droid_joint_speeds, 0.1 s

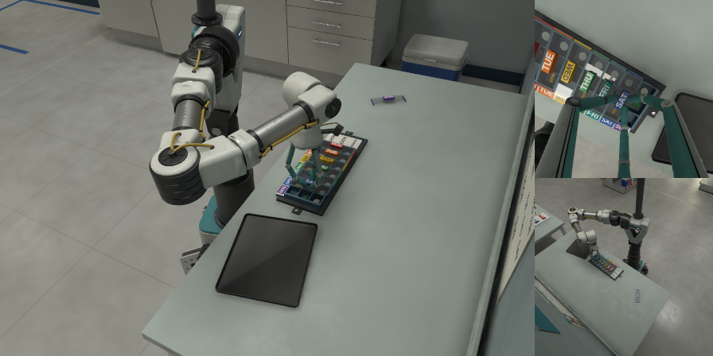R joints 89 81 -80 133 -91 91 -22, 345 -281 890, 5 1 -100, -28 -96 -2, 14, tips 0 -17 199, 11 6 199, -9 6 199. Torso joints 283. Base. Camera 502 -1172 1744, -22 70 -68, 97 24 -7

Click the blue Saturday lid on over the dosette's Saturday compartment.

[-0.07, 0.02, -0.04, 0.01, -0.08, -0.07, -0.01, 1.00, 0.000, 0.000, 0.000, 0.000, 0.000, 0.000, 0.000, 0.000, 0.000, 0.000, 0.000, 0.000, 0.00]
